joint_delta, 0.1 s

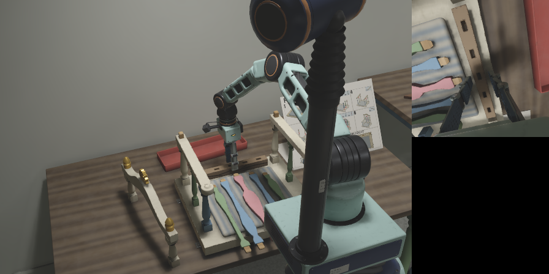R joints 6 72 21 67 -32 48 -66, 640 48 50, -1 -6 -100, 100 0 -1, 45. Torso joints 427. Base. Camera -749 570 1169, 79 -24 -56, -32 -95 -5

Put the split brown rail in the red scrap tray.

R497513495497497485505500 B500500500
